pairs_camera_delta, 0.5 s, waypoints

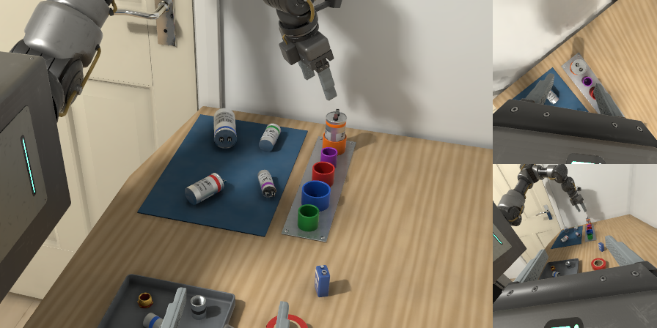R -18 167 855, 15 -52 84, 99 12 -10, 110. L 138 -155 1392, 32 68 66, 40 53 -74, 76. Camera 847, 0 -81 -58

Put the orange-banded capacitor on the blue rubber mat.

R: position x=+0 y=+0 z=+0 rotation rx=+0.0 ry=+0.0 rz=-0.1 | L: position x=+31 y=+53 z=+41 rotation rx=-0.3 ry=-3.1 rz=-0.8
